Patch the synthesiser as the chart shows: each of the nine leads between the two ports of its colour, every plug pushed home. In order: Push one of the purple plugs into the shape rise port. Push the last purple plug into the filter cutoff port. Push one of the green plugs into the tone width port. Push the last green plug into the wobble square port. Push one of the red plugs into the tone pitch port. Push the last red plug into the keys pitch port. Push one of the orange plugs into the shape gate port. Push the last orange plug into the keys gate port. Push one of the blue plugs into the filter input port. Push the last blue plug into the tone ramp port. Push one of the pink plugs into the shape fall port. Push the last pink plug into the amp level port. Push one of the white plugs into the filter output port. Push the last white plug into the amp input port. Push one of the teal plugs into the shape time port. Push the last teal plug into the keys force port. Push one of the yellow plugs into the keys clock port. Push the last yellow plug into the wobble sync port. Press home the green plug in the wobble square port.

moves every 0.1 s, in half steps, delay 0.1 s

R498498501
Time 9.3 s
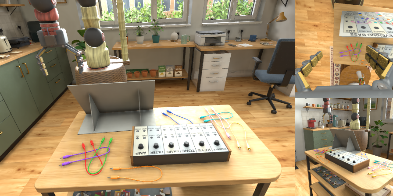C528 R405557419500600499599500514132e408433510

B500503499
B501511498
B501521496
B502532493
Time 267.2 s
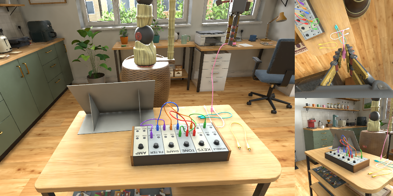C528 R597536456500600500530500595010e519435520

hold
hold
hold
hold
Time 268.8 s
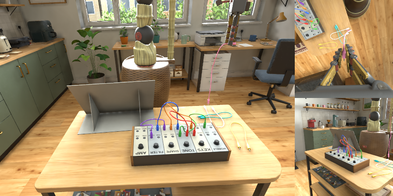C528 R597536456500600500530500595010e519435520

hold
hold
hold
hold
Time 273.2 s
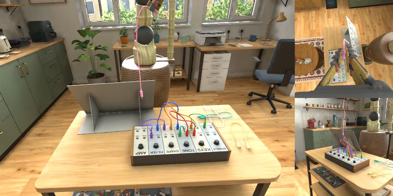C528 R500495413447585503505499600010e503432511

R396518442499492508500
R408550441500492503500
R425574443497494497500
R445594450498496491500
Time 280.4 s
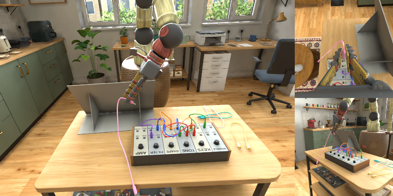C528 R473574394445583499498500600010e502454477

R419454532499502474500
R423452536501502476500
R427452541502500477500
R428452542502500477500
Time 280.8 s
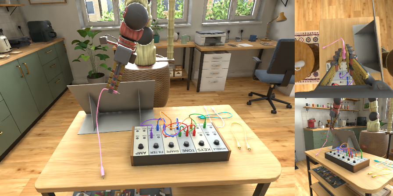C528 R457565401461592499499501600010e490445489

R431452542500500479500
R434454543500500482500
R435462541501500483500
R440470535502500487500
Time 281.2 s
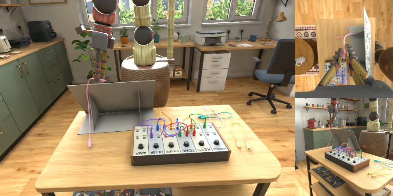C528 R442556410475597499498501600010e482439499

R453482524
R468492514500502500500
R482496507
R495496504500500500500
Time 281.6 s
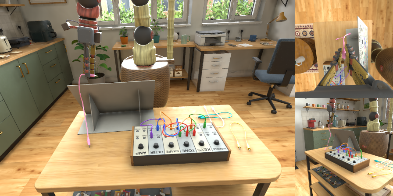C528 R433553414480598500499500600010e478438503

hold
hold
hold
hold
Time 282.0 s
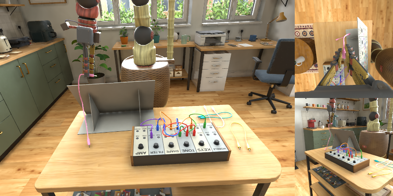C528 R432553414480598500499500600010e477438503

R503496503
R504496505
hold
hold
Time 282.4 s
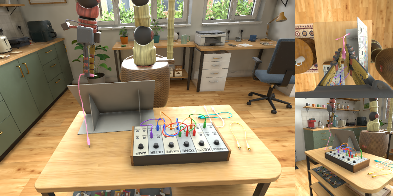C528 R433553414480598500499500600010e478437503

hold
R513498500500500503500
R529500497500500506500
R549500496501500510500
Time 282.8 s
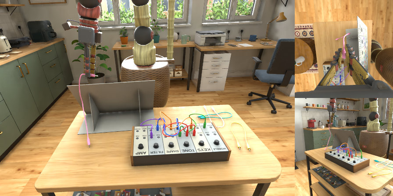C528 R434553414478598500499500600010e478437503

R564502493500500513500
R579506491500500516500
R588506489500500516500
R589506488499500517500
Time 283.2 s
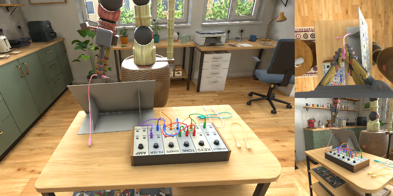C528 R448555412469595500499500600010e484437502

R589506488499500517500
R586512487500500516500
R584514484500500516500
R581522481500500518500
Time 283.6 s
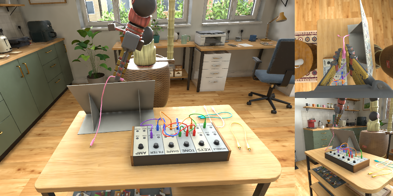C528 R467557409457590500499500600010e492439499

R580526480500500521500
R577534480500498521500
R573538478500498521500
R572540476498500523500
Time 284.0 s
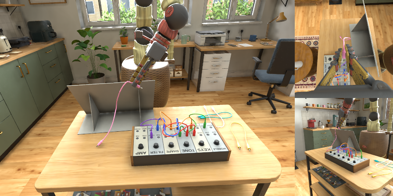C528 R485564404443582500499500600010e503445490

R570540475498500523500
R570542475498500523500
R569544476498500523500
R563546478499498524500
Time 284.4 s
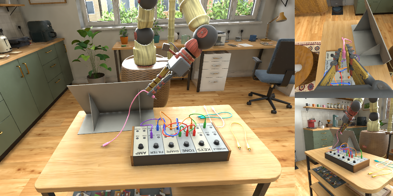C528 R500573398430572500499500600010e516457477

R556550479499498524500
R544552481498498525500
R534550484498498525500
R523540491498500520500
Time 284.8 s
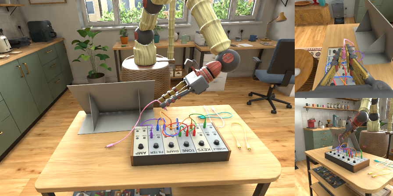C528 R512584393418557499499500600010e530473467

R516528494500500513500
R504512499500500506500
hold
hold
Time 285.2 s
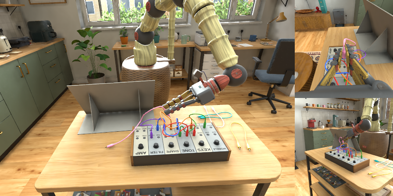C528 R515590392414550499499500600010e537484462

hold
hold
hold
R497496500
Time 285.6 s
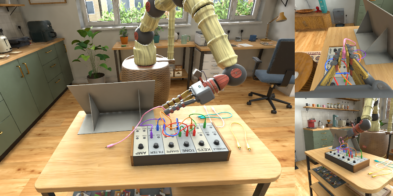C528 R515590392414550499499500600010e537484462

R496496501
hold
hold
hold
R500508503500500503500
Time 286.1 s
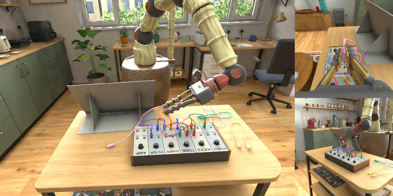C528 R515590392414550499499500600010e537484462

R501522502
R504538502500498506500
R508546501501498507500
R505554503501500507500
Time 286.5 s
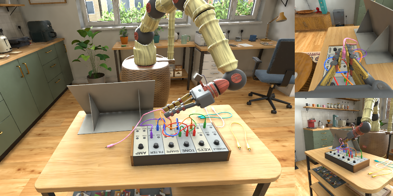C528 R516595392413548499499500600010e538489460

R501552502498500504500
R493546504
R487538503498498501500
R481530503
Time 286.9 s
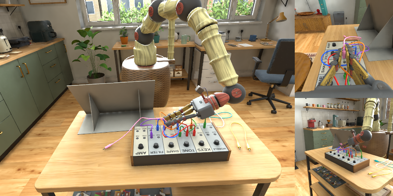C528 R517605392411545499499500600010e542499457

R476526502
R474518501500500500500
R476512502
hold
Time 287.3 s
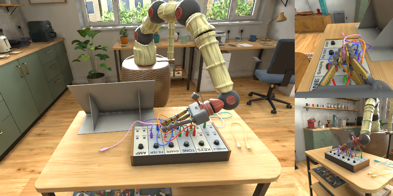C528 R512612392410544499499500600010e540503455

hold
hold
R497498503
hold
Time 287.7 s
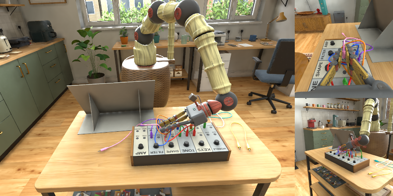C528 R511613392410544499499500600010e540503454

hold
R496496501
hold
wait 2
R503496503
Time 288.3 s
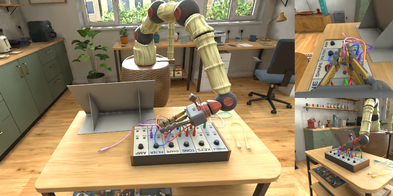C528 R511613392410544499499500600010e540503454

R510498502
R517500501
R520502502
R513506502
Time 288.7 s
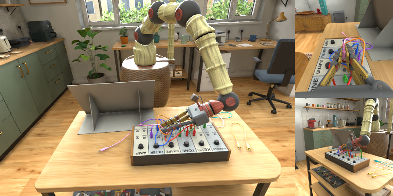C528 R513614392410544499499500600010e541504454

R505508503
R500504503
hold
hold
